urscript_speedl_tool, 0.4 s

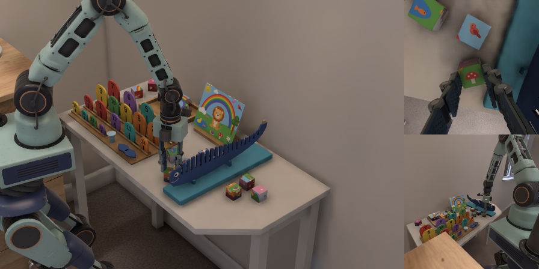R -84 1260 1710, -1 100 0, 94 1 -35, 35. Base. Camera 1312, 1 55 83, 100 -1 0

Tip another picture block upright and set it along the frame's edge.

speedl(in_tool([0.107, -0.053, -0.170, 0.00, 0.00, 0.19]), a=5)
rq_move(209)
set_base([0.000, 0.000, 0.000])
